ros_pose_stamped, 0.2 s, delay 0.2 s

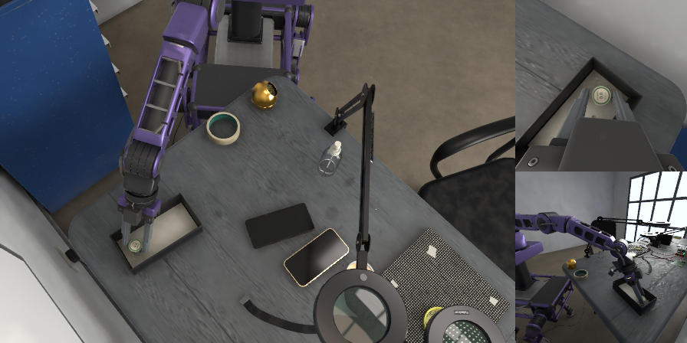R 812 -215 45, 46 -16 -87, -30 -95 1, 37. Camera 1091 14 1064, -43 4 -90, -4 100 6
pose: {position: {x: 0.8121, y: -0.2147, z: 0.0452}, orientation: {x: 0.957, y: -0.145, z: 0.248, w: 0.044}}
gripper: {position: 0.0372}

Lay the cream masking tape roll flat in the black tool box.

pose: {position: {x: 0.7797, y: -0.1961, z: 0.0844}, orientation: {x: 0.959, y: -0.136, z: 0.247, w: 0.042}}
